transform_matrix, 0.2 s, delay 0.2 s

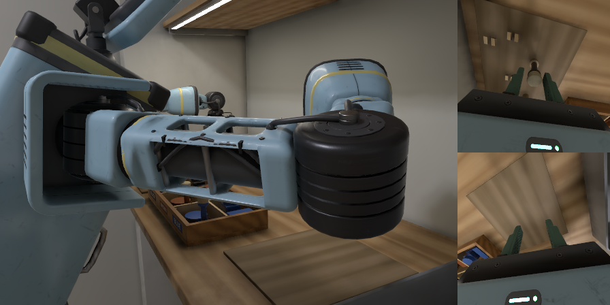R 441 -341 140, 0 0 -100, -35 -94 0, 48. L 638 430 85, -1 0 -100, -12 -99 0, 40. Base. Camera -32 -761 358, 51 84 -19, 85 -53 -4
right matrix: 0.935 -0.354 0.000 0.441 -0.354 -0.935 -0.004 -0.341 0.001 0.003 -1.000 0.140; gripper: 0.048
left matrix: 0.992 -0.123 -0.005 0.638 -0.123 -0.992 -0.001 0.430 -0.005 0.002 -1.000 0.085; gripper: 0.040
base: 0.000 0.000 0.000

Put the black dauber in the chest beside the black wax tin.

left matrix: 0.992 -0.124 -0.005 0.637 -0.124 -0.992 -0.001 0.430 -0.005 0.002 -1.000 0.084; gripper: 0.020
